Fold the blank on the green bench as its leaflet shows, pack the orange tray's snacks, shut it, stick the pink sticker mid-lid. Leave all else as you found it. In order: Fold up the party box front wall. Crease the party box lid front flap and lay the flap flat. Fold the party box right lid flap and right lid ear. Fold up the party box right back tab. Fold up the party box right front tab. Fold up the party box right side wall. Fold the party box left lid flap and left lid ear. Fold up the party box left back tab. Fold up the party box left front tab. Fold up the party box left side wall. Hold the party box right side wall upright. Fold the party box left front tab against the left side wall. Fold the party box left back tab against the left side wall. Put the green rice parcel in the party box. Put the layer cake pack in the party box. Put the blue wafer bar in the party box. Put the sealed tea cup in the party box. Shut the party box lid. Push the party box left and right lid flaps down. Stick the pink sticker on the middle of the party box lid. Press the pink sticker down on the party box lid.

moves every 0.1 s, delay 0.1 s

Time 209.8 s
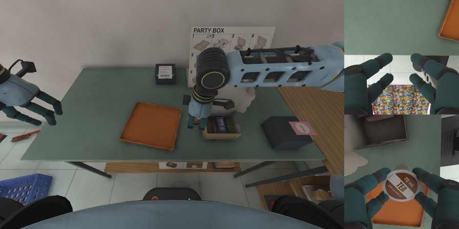C554 R527590313500600507485507401030t519477630i519523631m481523630r481477630e600528294 L412570303501600500600499500026t519521631i519479631m481479631r481521631e376545243 E500554

R555503516500488499500e536512470
R549506527
R535506524
R520504515500499499500
hold
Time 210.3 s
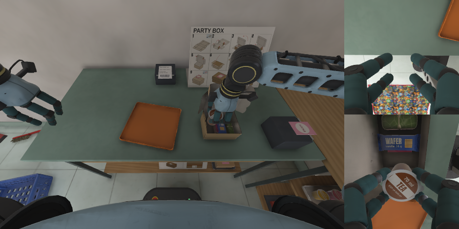C554 R546592320499600507498507400030t519477630i519523631m481523630r481477630e614533282 L412570303500600500600500500026t519521631i519479631m481479631r481521631e376545243 E500554

hold
hold
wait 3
R499500500
hold
hold
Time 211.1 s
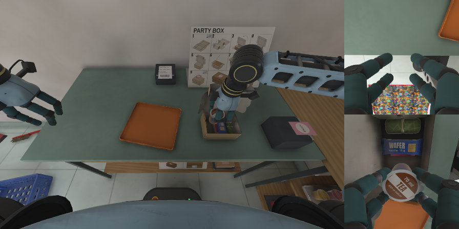C554 R547592321500600507499507400030t519477630i519523631m481523630r481477630e615533282 L412570303500600500600500500026t519521631i519479631m481479631r481521631e376545243 E500554

hold
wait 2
R500501499m501483494r501518494
R500509499
R500518500
R500525501
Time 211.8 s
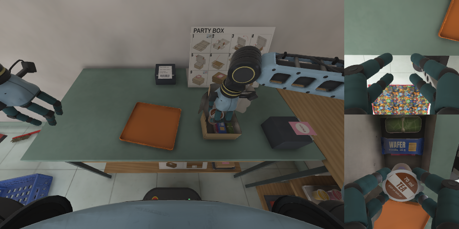C554 R547594322500600507499507400030t519477630i519523631m481523630r481477631e614533282 L412570303500600500600500500026t519521631i519479631m481479631r481521631e376545243 E500554

R500528501
R499528501
R500528500500500500500
R500523501498500500500
R500517501496500500500
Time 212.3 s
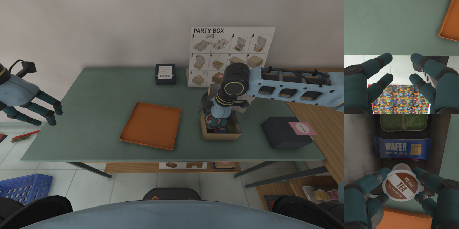C554 R546605322500600507499507400030t519477630i519523631m481523630r481477631e613538284 L412570303500600500600500500026t519521631i519479631m481479631r481521631e376545243 E500554

R500512502495500500500e495502506
R500510502495500500500e493501507
hold
R501503500t499508498i501486496m501487496r501513496
Rt500503499i500495499m500496499r500505499
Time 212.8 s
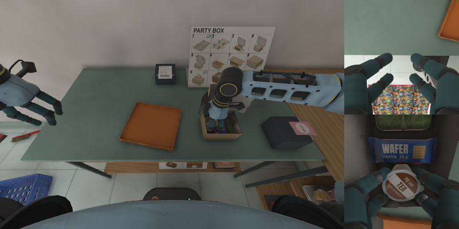C554 R546610323500600500499500400030t519477630i519523631m481523630r481477631e611539286 L412570303500600500600500500026t519521631i519479631m481479631r481521631e376545242 E500554

Rt500499500i500501500m500501500r500499500
Rt500497500i500503500m500503500r500497500
Rt500495500i500505500m500505500r500495500
Rt500492500i500508500m500508500r500492500
Rt500492501m500507500r500493500
Rt500496501i500504500m500504500
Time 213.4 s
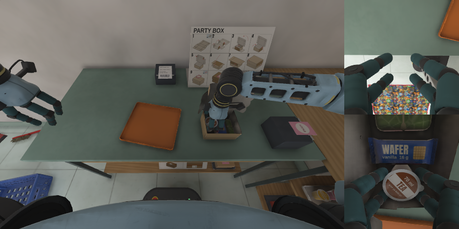C554 R546610323500600500499500400041t519471630i519528631m481528631r481472631e611539286 L412570303500600500600500500026t519521631i519479631m481479631r481521631e376545243 E500554

Rr500498500
hold
hold
R500489499
R500478499
R500469499
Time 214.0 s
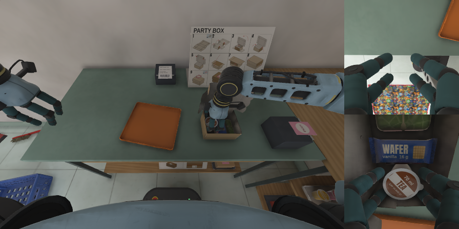C554 R546609323500600500499500400049t519467631i519532631m481532631r481468631e611539286 L412570303500600500600500500026t519521631i519479631m481479631r481521631e376545242 E500554

R501467498
R502471491
R503477483
R504481477
R504483476499500500500
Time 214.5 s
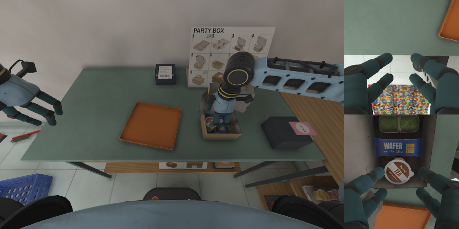C554 R547597320500600501499501400049t519467631i519532631m481532631r481468631e613535284 L412570303500600500600500500026t519521631i519479631m481479631r481521631e376545242 E500554

R503488481
hold
hold
hold
R501500499
hold
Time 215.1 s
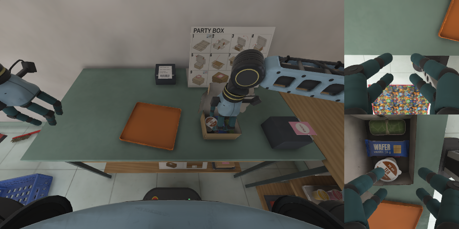C554 R548593315500600500499500400049t519467631i519532631m481532631r481468631e616534281 L412570304500600500600500500026t519521631i519479631m481479631r481521631e376545243 E500554

B500497500
B498488500
B496474500
B495461500
B494451500
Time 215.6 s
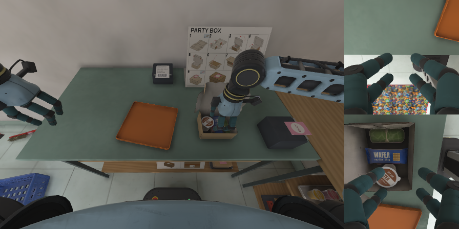C554 R549593315501600500499500400049t519467631i519532631m481532631r481468631e616535280 L413571303501600500600499500026t519521631i519479631m481479631r481521631e376544243 E500554

B492443500
B492439500
B492439500
B492442500
B492447500
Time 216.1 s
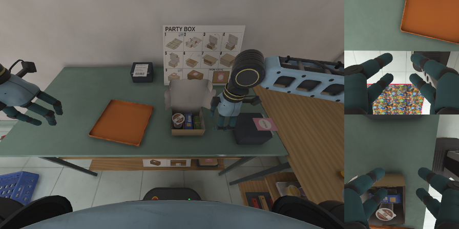C554 R548594315500600500499500400049t519467631i519532631m481532631r481468631e612535281 L412570303500600500600500500026t519521631i519479631m481479631r481521631e373545243 E500554

B494455500
B496467500
B497480500
hold
hold
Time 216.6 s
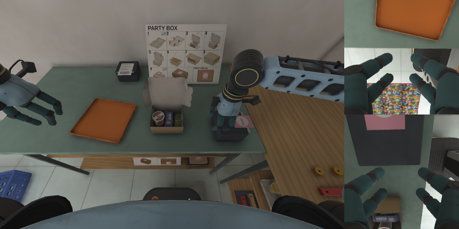C554 R547594315500600500499500400049t519467631i519532631m481532631r481468631e614535281 L411570304500600500600500500026t519521631i519479631m481479631r481521631e374545243 E500554

hold
hold
hold
hold
hold
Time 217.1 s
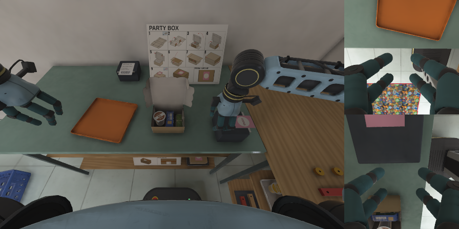C554 R548594315500600500499500400049t519467631i519532631m481532631r481468631e616535281 L412570303500600500600500500026t519521631i519479631m481479631r481521631e376545243 E500554

hold
R499500502498507502500t500509500i500492500m500492501r500508501 L514502514500500499500
R498500504496514504500t500502500i500497500m500497500r500503500 L529504528500500498500
R497501507495520506500t500507498i500490498m500490498r500510498 L542506540
R497501508494522506500t500506500i500495500m500495500r500506500 L546508545501501497500
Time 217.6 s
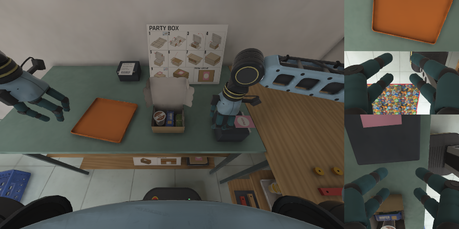C554 R547594316498600497490497401040t519472631i519528631m481527631r481472631e616535281 L417571309501600499600499500026t519521631i519479631m481479631r481521631e377541247 E500554

R497501508494522506500t500505500i500495500 L547508545501501497500
R496500507494522507500t500504501i500496501m500497501r500503501 L547508545501500496500
R496500507494523507500t500503499i500495499m500495499r500505499 L547507545501500496500e528474549
R497500507494523507500t500508497i500487496m500487496r500513496 L548507545502500496500e531477547
R497501507494522507500t500501500i500499500m500499500r500501500 L547507546
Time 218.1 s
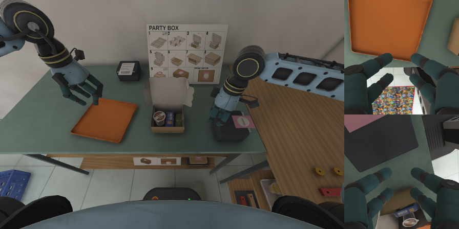C554 R545594319487599491460486409026t519479631i519521631m481521630r481480631e616537281 L436574327505600498600495500026t519521631i519479631m481479631r481521631e385529266 E500554

R497501507494522506500i500502501r500497501 L547508546502500497500
R496501507494522506500m500506502r500494502 L547508546502501496500
R496500507494523506500e502501498 L547507546
R496500507494523507500e502500497 L545501545502500500500
R496501507494523507500 L543495545502500504500
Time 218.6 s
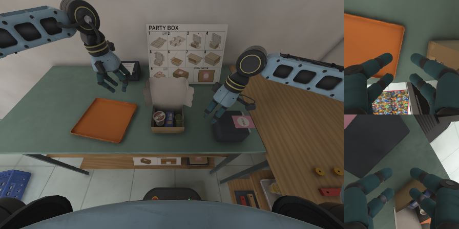C554 R543594322475596488436474428025t519479631i519520631m481521631r481480631e616538280 L454577346509600499600491499026t519521631i519479631m481479631r481521631e400523285 E500554

R496500507494522507500 L542490544502500506500
R496501507494522507500 L542488541501500507500
R496501507494522506500 L545491528501500506500
R496501507494523506500 L548495513
R496500506494523506500 L551497502502500501500
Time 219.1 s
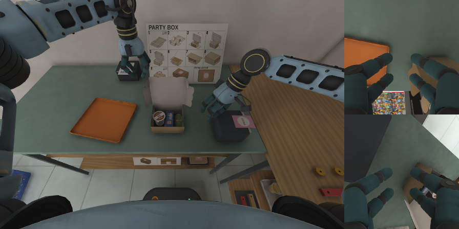C554 R541594325463592490420463454025t519479631i519520631m481521631r481479631e617539279 L471574362501600498600499499026t519521631i519479631m481479631r481521631e424522299 E500554

R495500505495523507500 L551498497e540498507
R495500506495522507500 L551499495
R495501506494522507500 L548499495
R496501507494522506500 L535500496
R495501506494521506500
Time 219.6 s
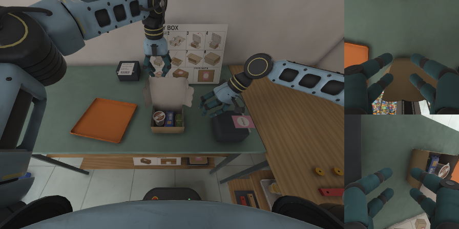C554 R539595328452588496414452484025t519479631i519520631m481521631r481479631e619541276 L491573362500600500600500499026t519521631i519479631m481479631r481521631e441522302 E500554

R496500504496515504500
R497499502498509503500
hold
hold
hold
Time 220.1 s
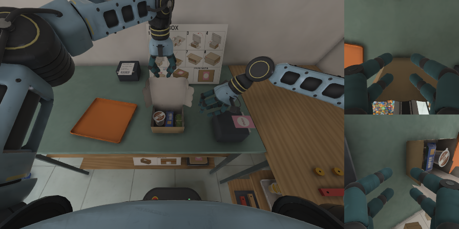C554 R538595330447585501415447501025t519479631i519520631m481521631r481479631e620542275 L495573361500600500600500499026t519521631i519479631m481479631r481521631e445522302 E500554

hold
hold
hold
R498499498 L497500498
R497499498 L496500498
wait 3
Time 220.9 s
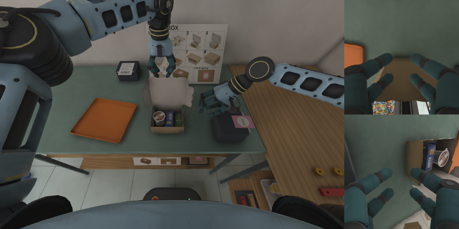C554 R538595330447585501415447501025t519479631i519520631m481521631r481479631e620542275 L494574361500600500600500499026t519521631i519479631m481479631r481521631e444522302 E500554

hold
L499498489
L499497479
L499495471
L499495467
L499497465
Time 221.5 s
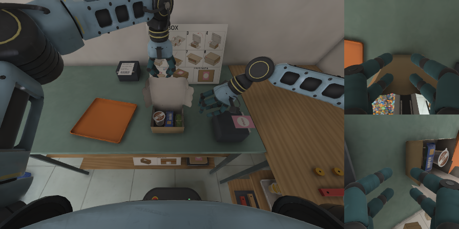C554 R538595330447585501415447501025t519479631i519520631m481521631r481479631e620542275 L494573357500600500600500499026t519521631i519479631m481479631r481521631e440520301 E500554

L499500464
L499502463
L499504462
L499508462
L498512463
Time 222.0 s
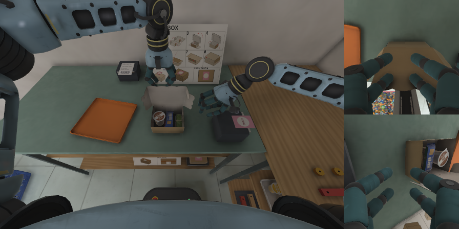C554 R538595330447585501415447501025t519479631i519520631m481521631r481479631e620542275 L494573343500600501600500499026t519521631i519479631m481479631r481521631e430516298 E500554

L499515464
L499517465e489498496
L499521468e491499497
L499525471
L498527473
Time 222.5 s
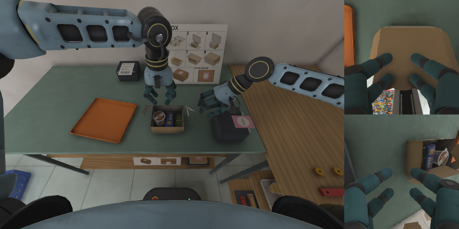C554 R538595330447585501415447501025t519479631i519520631m481521631r481479631e620542275 L494580329500600501600500499026t519521631i519479631m481479631r481521631e424515296 E500554

L498529475
L499529479
L499530483
L499530486
R497500500 L499529486
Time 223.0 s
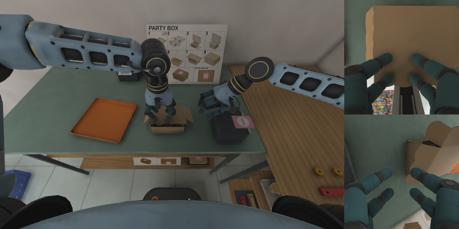C554 R538595330447585501415447501025t519479631i519520631m481521631r481479631e620542275 L494591320500600500600500499026t519521631i519479631m481479631r481521631e423518297 E500554

R483500502 L499525481
R467499505e480493525 L499519475
R454499508e473493533 L499515470e501498499
R449499509 L498513470e501497499
R452501506 L499511477
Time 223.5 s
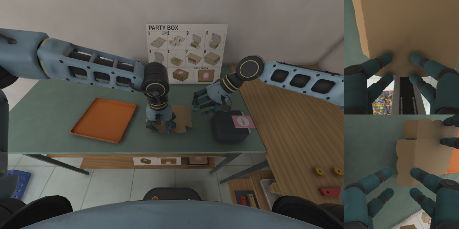C554 R530595332447585500415447501025t519479631i519520631m481521631r481479631e615540281 L493601312500600500600500499026t519521631i519479631m481479631r481521631e422520298 E500554

R457502502 L499509487
R462504500 L500509494
R465505499501500500500 L500508498
R475510499 L500509500
R486514499 L499510502
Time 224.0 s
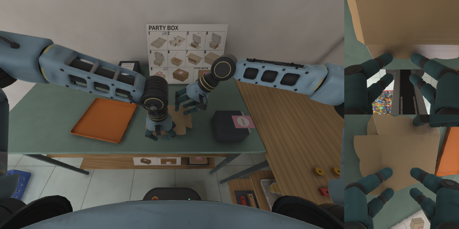C554 R512597334448585500415448501025t519479631i519520631m481521631r481479631e605539292 L493605306500600500600500499025t519521631i519479631m481479631r481521631e423520298 E500554

R495513499 L499510505
L500510508
L500508511
L500506512
Rt499498500 L499504509
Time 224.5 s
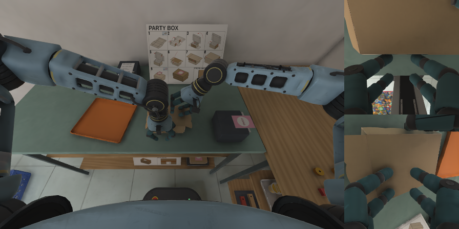C554 R509600334448585501415448501024t519480631i519520631m481521631r481481631e602541294 L493609309500600500600500499025t519521631i519479631m481479631r481521631e424523300 E500554

Rr500497501 L499502506
hold
Rt500497501r500496501 L500500501
hold
Rr500495501 Lt500501501
R500496499 L500497497
R501487500500502500500t501497501e500492499 L500493492
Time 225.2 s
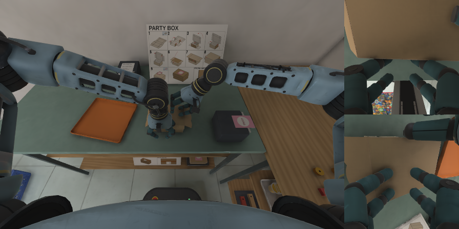C554 R509600334448585501415448501024t518480631i519520631m481521631r481481630e602541294 L493610311501600500600500499025t518520631i519479631m481479631r481521631e424524300 E500554

R510484498500502502500t501497501r500495501e510493492 L493488490500500497500
R527488492500502506500t501500500r500499500e529501477 L482484492500500491500
R541497485500500510500t500501500r500502500e542513464 L471482496500501485500
R550503482500500512500e547518454 L465482499499501481500t500500499
R547514484500500511500e538519457 L463483501499501480500
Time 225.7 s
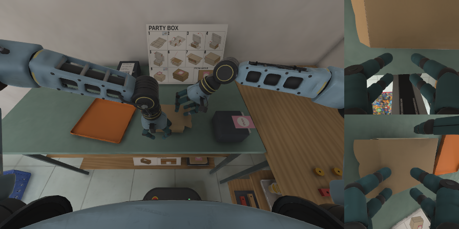C554 R516597332443582502418443502027t519478631i519520631m481521631r481477631e609541288 L489606309509600500600491498026t518521632i519479631m481479631r481521631e415523295 E500554

R538530489t500501500e525518469 L462483502499501480500
R526535494 L466489508499501480500
R514526497 L472499520499501480500
L477509531499500480500
L480514538499500480500
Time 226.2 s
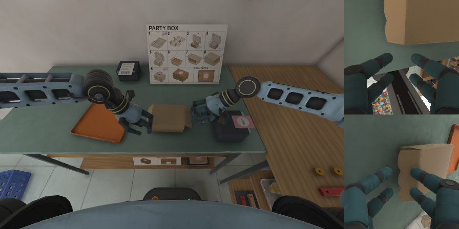C554 R530606328436576502424435502026t519479631i519520631m481521631r481479631e620547276 L476600312537593499593463497026t518521631i519479631m481479631r481521631e390532277 E500554

L481516540500499480500
L481517541501499479500
L484514534501499483500
L489509522501499489500
L495504510
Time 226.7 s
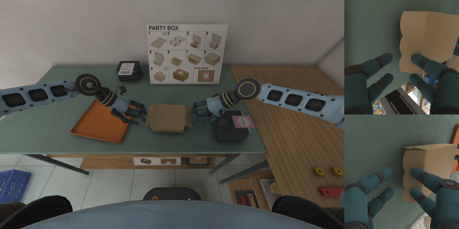C554 R530607328436577502423436503025t519479631i519520631m481521631r481479631e620548276 L469606327561579498579439498026t518521631i519479631m481479631r481521631e386542273 E500554

hold
hold
hold
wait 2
R501500499 L501499499
L502499499
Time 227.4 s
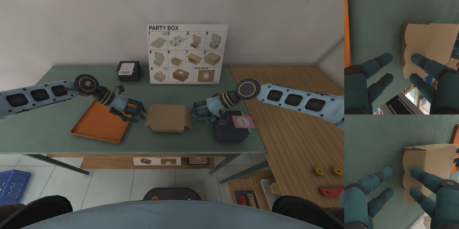C554 R530607328436577502423436502025t519479631i519520631m481521631r481479631e620548276 L468607330565576499576435498026t518521631i519479631m481479631r481521631e386544273 E500554

hold
R501499500 L502500499
hold
hold
hold
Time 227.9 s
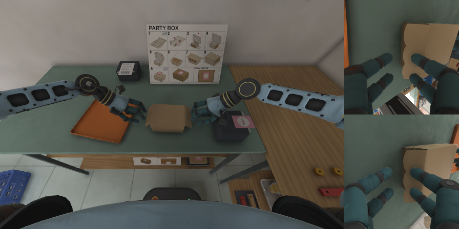C554 R531607328436577502423436502025t519479631i519520631m481521631r481479631e620548276 L468607330565576499576435498026t518521631i519479631m481479631r481521631e386544274 E500554

R498504499 L501504499500501500500
R495509499 L503509500
R494513499 L504513501
R493514500500501500500 L505514501
R492514500 L507513500
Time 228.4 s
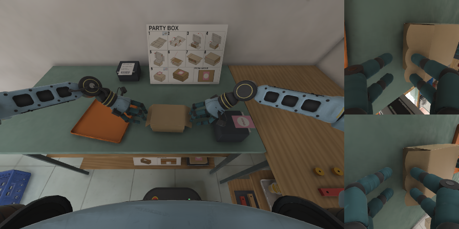C554 R529610328436577502423436503025t519479631i519520631m481521631r481479631e619548277 L469610330565576498576435498026t518521631i519479631m481479631r481521631e387544275 E500554

R490512499 L509512499
R488510499 L511510499e506501511
R487508499 L512508499e508500510
L509505499e506499507
R495502499 L506502499e504499505
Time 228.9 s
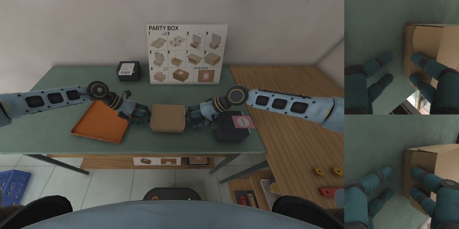C554 R525615329436577502423436503025t519479631i519520631m481521631r481479631e617550280 L473615331565576498576435497026t518521631i519479631m481479631r481521631e389546278 E500554

R498500499
hold
Ri500501500m500501501 L500499499
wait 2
R505493499500500493500m500502501 L488488500
R511486499500500486500 L478476500500501501500t500500501r500501500
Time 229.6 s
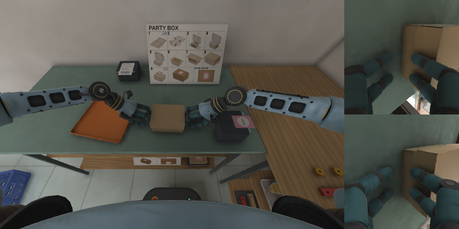C554 R524615329436577502423436503025t519479631i519520631m481520631r481479631e616551281 L474615330565576498576435497026t518521631i519479631m481479631r481520631e390545279 E500554

R516480499499500481500m500501500e495475507 L481459498500501506500e492496488
R517476499499500480500 L493447494500501511500e498475494
R510465497499500485500 L504438492501500515500e505464501
R501453495500500491500 L510435492501500515500t500494500i500505500m500505500r500495500
R493444493 L512440495500500507500
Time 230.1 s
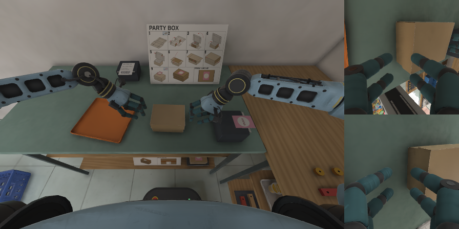C554 R530605328454589502411454504026t519479631i519521631m481521631r481479631e615542282 L470597329556583498583444497026t518521632i519479631m481479631r481521631e388539275 E500554

R493443492 L511447497499500497500i500505500
R510459493500499503500 L510452500499500488500t500497499i500503499m500503499r500497499
R532479494500499508500e524503468 L509457501499500485500t500495498i500506498m500506498r500494498
R550494494500498512500 L508469501500500488500t500500499i500501500m500501500r500499500
R560501495500499513500
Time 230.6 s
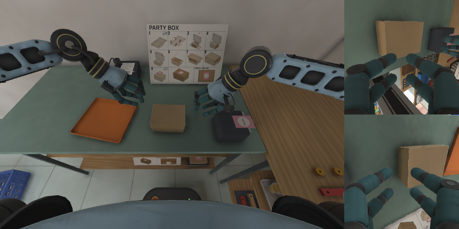C554 R534588326452588502412452503026t519479631i519521631m481521631r481479631e618537278 L474576329561579498579439497011t518513630i519486630m481486630r481514630e389532274 E500554

R562503495500498513500 Lt500502501m500499501r500501501
R562504495500498513500
R561505495500498512500 L499499499
R561504495500499512500
R561505495499499512500
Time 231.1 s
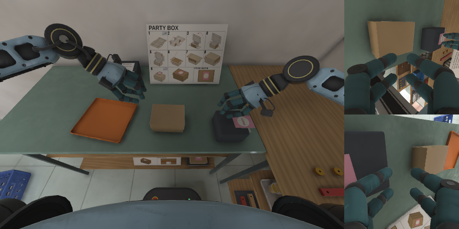C554 R558590324437578501422437501026t519479631i519521631m481521631r481479631e628544258 L475573329564577498577436497013t518515631i519485631m481485631r481515631e388532274 E500554

R561504495499499513500
R561505495500498513500
R561504495500498513500
R561504495500498512500
R558504496500499512500
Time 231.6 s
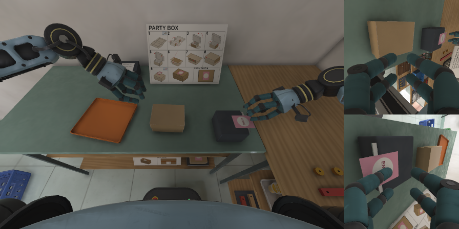C554 R582591323424565499435424500026t519479631i519521631m481521631r481479631e631546247 L475573329564577498577436497013t518515631i519485631m481485631r481515631e387532274 E500554

R542503497
hold
hold
hold
R500500499500500500500
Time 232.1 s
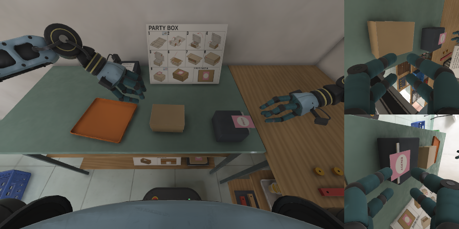C554 R595592322418557499443418499026t519479631i519521631m481521631r481479631e631547247 L475573329564577498577436497013t518515631i519485631m481485631r481515631e387532274 E500554

hold
hold
R499499499
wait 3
L499500499
hold
hold
R495509498
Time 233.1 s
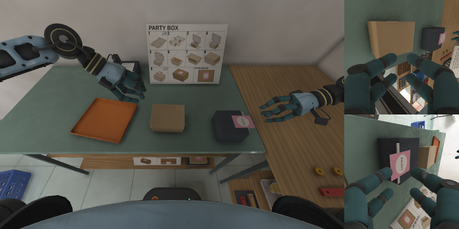C554 R595592322418557499443418500026t519479631i519521631m481521631r481479631e631547247 L475573329564577498577436497013t518515631i519485631m481485631r481515631e387532274 E500554

R490519497
R487527497500501500500 L499499499
R485527497
R486520497
R486510498
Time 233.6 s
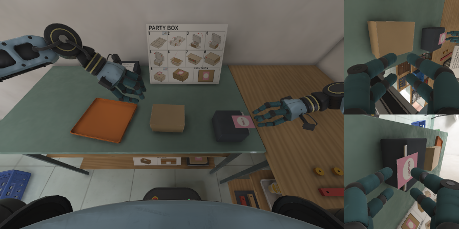C554 R591600321418557499443418500026t519479631i519521631m481521631r481479631e631548248 L475573329564577498577436497013t518515631i519485631m481485631r481515631e387532274 E500554

R486504498
R486501499 L499500499
hold
R494499499
hold
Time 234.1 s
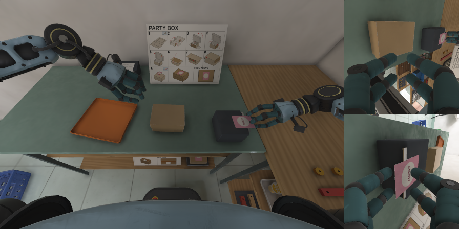C554 R587602321418557500443418500026t519479631i519521631m481521631r481479631e631548248 L475573329564577498577436497013t518515631i519485631m481485631r481515631e387532274 E500554

hold
hold
Rt500506500i500495500m500494500r500505500
hold
Rt500506500m500494500r500505500
Rt500506500i500495500m500494500r500505500
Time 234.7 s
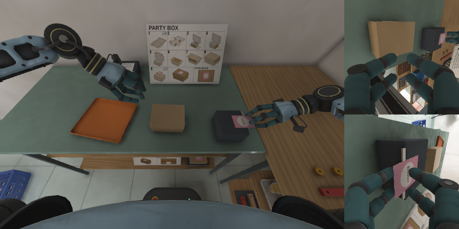C554 R586602321418557500443418500018t519484631i519518631m481517631r481482631e631548248 L475573329564577498577436497013t518515631i519485631m481485631r481515631e387532274 E500554

Rt500506500i500496500m500494500r500505500
Rt500506500i500496500m500494500r500505500
Rt500506500i500495500m500494500r500505500
Rt500506500m500494500r500505500
Ri500495500m500494500r500505500
